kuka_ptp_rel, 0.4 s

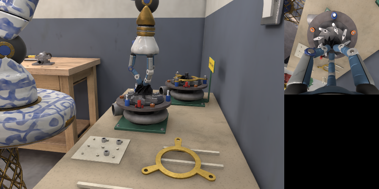R joints -40 21 -26 107 13 56 5, 456 142 153, -3 2 -100, 100 7 -3, 9, tips 0 -12 147, 11 7 146, -11 7 146. Torso joints 523. Base. Camera 580 -574 317, -17 94 -28, 98 18 1

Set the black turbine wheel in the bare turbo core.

PTP_REL {A1 0.63, A2 1.60, A3 0.68, A4 1.29, A5 0.98, A6 -2.75, A7 -0.85}
GRIP(11.9)
